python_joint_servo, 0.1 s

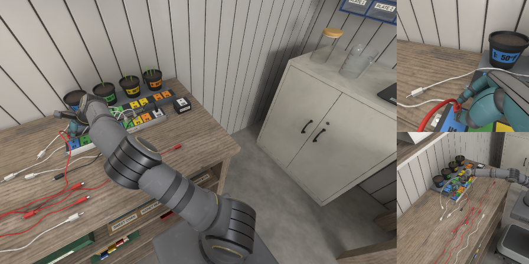R joints -43 52 -40 64 74 46 2, 618 320 62, -15 67 -73, 98 1 -19, 0, tips 6 31 103, 15 47 105, 5 38 53. Torso joints 481. Base. Head -30 49. Camera 7 120 571, 57 -34 -75, -51 -86 0
arm.servo_j([-0.749, 0.902, -0.705, 1.110, 1.286, 0.810, 0.032])
arm.gripper.move(0.000)
arm.move_thumb(0.006, 0.031, 0.103)
arm.move_index(0.015, 0.047, 0.105)
arm.move_middle(0.005, 0.038, 0.053)
torso.move(0.481)
base.move(0.000, 0.000, 0.000)
head.move(-0.532, 0.849)

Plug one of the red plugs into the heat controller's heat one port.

arm.servo_j([-0.749, 0.904, -0.705, 1.109, 1.286, 0.810, 0.032])
arm.move_thumb(0.009, 0.049, 0.096)
arm.move_index(0.017, 0.031, 0.097)
